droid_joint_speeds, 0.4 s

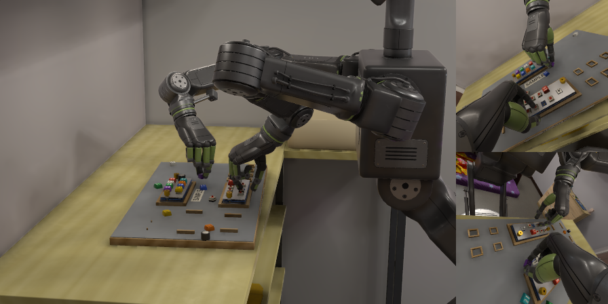R joints 91 27 -96 73 129 -83 -90, 469 -82 55, 0 0 -100, -67 74 0, 2, tips 15 33 125, 16 58 126, 6 43 73, -10 40 65, -21 39 58. L joints 109 20 -115 138 51 -80 131, 350 21 56, 2 -14 -99, -100 -3 -2, 7, tips 15 -30 125, 16 -61 124, 6 -43 71, -10 -41 65, -21 -40 59. Torso joints 342. Base. Camera 175 1693 581, 12 -96 -26, -99 -13 0

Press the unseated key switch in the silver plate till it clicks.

[0.23, 0.33, -0.20, 0.84, -0.27, 1.06, 1.53, 1.00, 0.000, 0.003, 0.000, 0.003, -0.004, 0.000, -0.001, 0.000, -0.007, 0.000, 0.000, -0.007, 0.001, 0.001, -0.004, 0.12, 0.11, 0.08, 0.03, 0.14, 0.08, -0.16, 0.91, 0.000, 0.000, 0.000, 0.001, -0.002, 0.002, 0.001, 0.001, 0.005, 0.000, 0.000, 0.000, 0.000, 0.001, 0.003, 0.003, 0.000, 0.000, 0.000]
